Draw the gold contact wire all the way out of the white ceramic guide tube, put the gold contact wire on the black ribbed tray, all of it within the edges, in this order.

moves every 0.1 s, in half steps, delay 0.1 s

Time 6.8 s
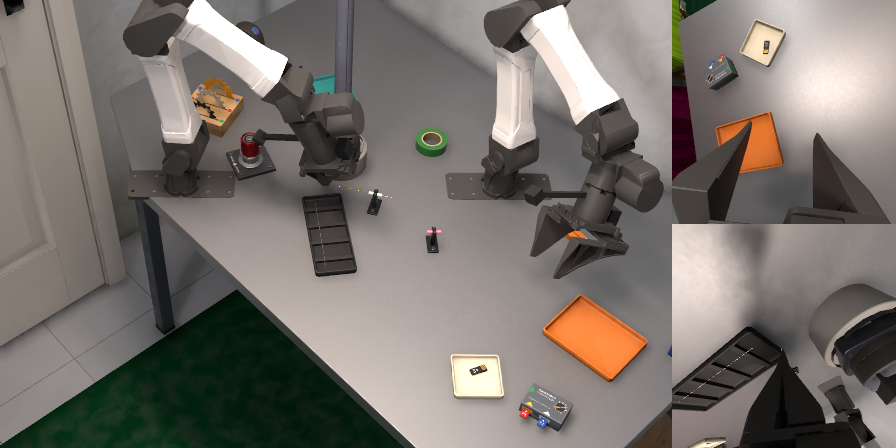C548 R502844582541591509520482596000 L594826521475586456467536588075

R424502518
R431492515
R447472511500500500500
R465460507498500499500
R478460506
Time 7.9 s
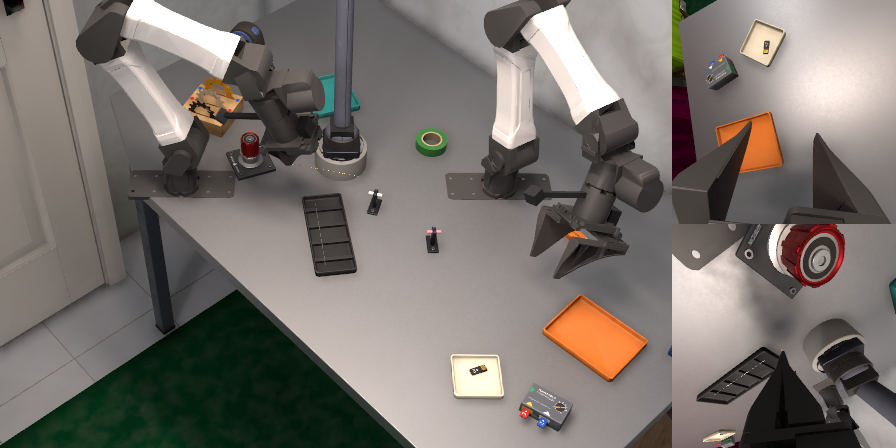C548 R487836586540591509520482596000 L594826521475586456467536588075

R514492488502520501500
R525492482503528499500
R532490477503536499500
R536488475504538498500
R538488476505538496500
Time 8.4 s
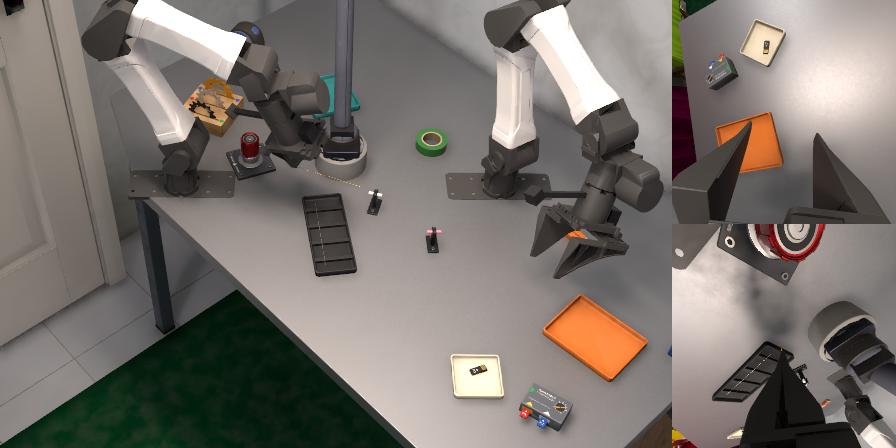C548 R490835584540591503539480590000 L594826521475586456467536588075

R538490476503538495500
R538492476502540497500
R536492475502540497500
R536494475503540495500
R536496475504538493500
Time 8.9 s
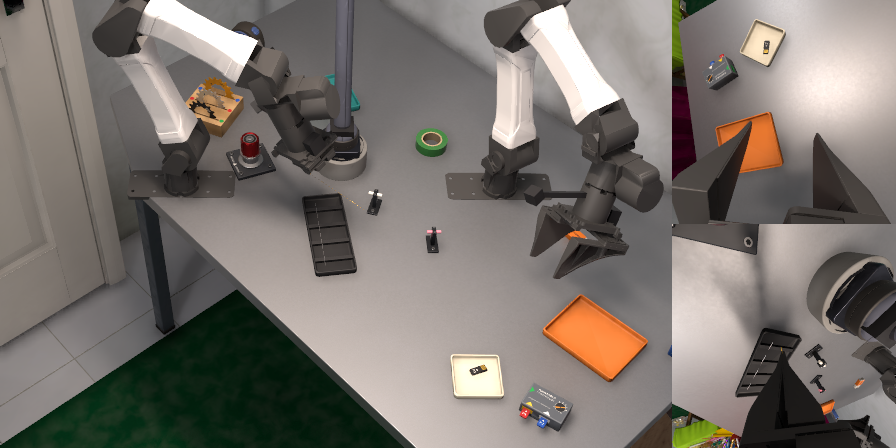C548 R496835579540591494564476573000 L594826521475586456467536588075

R536500475505538496500
R532508477505540496500
R527514479502540497500
R521520480502538497500
R513532482504538498500
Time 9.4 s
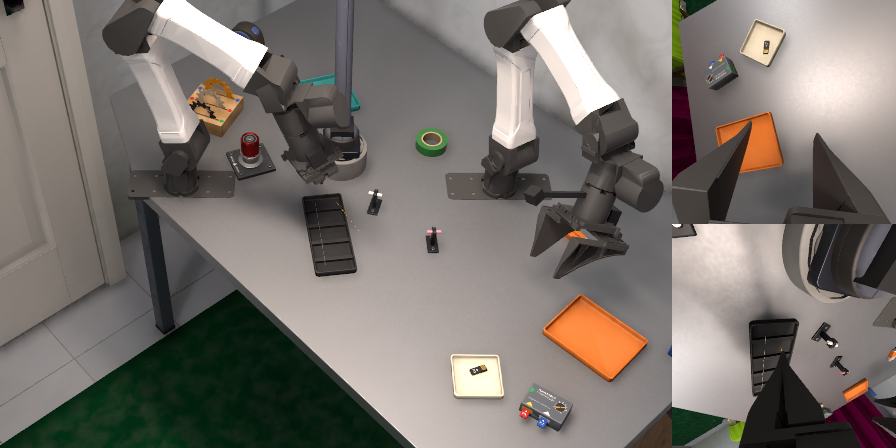C548 R502836574539591485583472548000 L594826521475586456467536588075

R507544488504530500500
R506546490502520501500
R505540491
R504530493
R501520494
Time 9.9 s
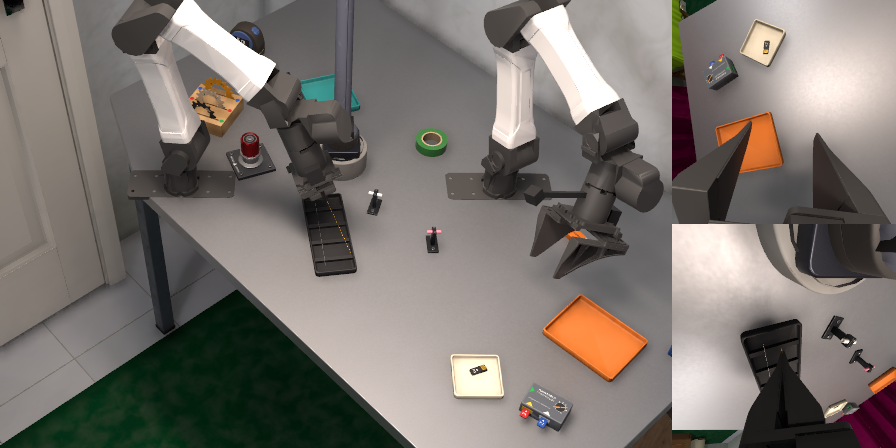C548 R504844573537591481590470533000 L594826521475586456467536588075

hold
hold
hold
R497510493500508500500
R496512491499514497500
R496514491
